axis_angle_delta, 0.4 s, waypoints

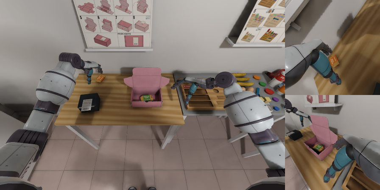R 596 -242 135, -24 52 -82, 91 42 0, 119, tips 21 -14 151, 30 127 154, 6 129 155. L 792 368 106, 5 14 -99, -91 42 1, 113, tips 21 8 153, 30 -125 155, 6 -125 155. Base. Head 0 52. Camera 133 0 719, 62 0 -79, 0 -100 0

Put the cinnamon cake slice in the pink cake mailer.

right position: 0.0 0.0 0.0; rotation: 0.99 -0.06 -0.13 0.1; thumb: 0.0 0.1 0.1; index: 0.0 0.2 0.0; middle: 0.0 0.0 0.0
left position: 7.7 0.4 -5.4; rotation: 0.22 -0.32 0.92 3.1; gripper: 11.3; thumb: 0.0 -0.1 0.0; index: 0.0 0.1 0.0; middle: -0.1 0.0 0.0
base: 0.0 0.0 0.0
head: -0.1 0.0
